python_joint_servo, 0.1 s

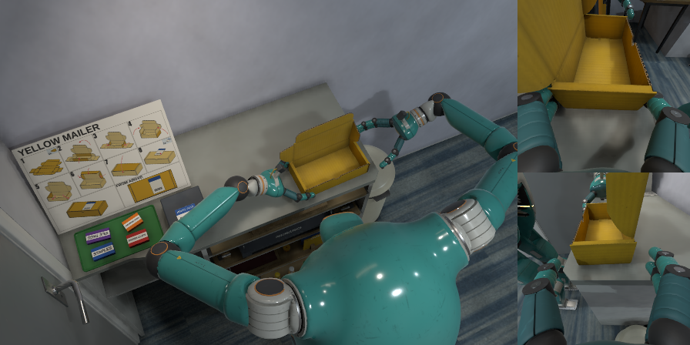R joints 35 69 -40 78 147 -75 -12, 426 -273 901, -2 93 -36, 100 3 0, 126, tips 0 -72 146, 12 71 147, -12 71 147. L joints 61 50 -71 101 119 -28 29, 420 -31 878, 1 -88 -47, -100 -1 0, 104, tips 0 59 146, 12 -62 147, -12 -62 147. Torso joints 480. Base. Camera -247 338 2332, 45 -16 -88, -39 -92 -4
right.servo_j([0.617, 1.208, -0.693, 1.366, 2.571, -1.308, -0.213])
right.gripper.move(0.126)
right.move_thumb(0.000, -0.072, 0.146)
right.move_index(0.012, 0.071, 0.147)
right.move_middle(-0.012, 0.071, 0.147)
left.servo_j([1.068, 0.873, -1.239, 1.765, 2.073, -0.490, 0.500])
left.gripper.move(0.104)
left.move_thumb(0.000, 0.059, 0.146)
left.move_index(0.012, -0.062, 0.147)
left.move_middle(-0.012, -0.062, 0.147)
torso.move(0.480)
base.move(0.000, 0.000, 0.000)

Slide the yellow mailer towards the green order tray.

right.servo_j([0.594, 1.166, -0.655, 1.422, 2.493, -1.253, -0.155])
right.move_index(0.012, 0.071, 0.146)
left.servo_j([1.062, 0.870, -1.238, 1.760, 2.076, -0.492, 0.495])
left.gripper.move(0.089)
left.move_thumb(0.000, 0.030, 0.146)
left.move_index(0.012, -0.039, 0.149)
left.move_middle(-0.012, -0.041, 0.148)
torso.move(0.481)
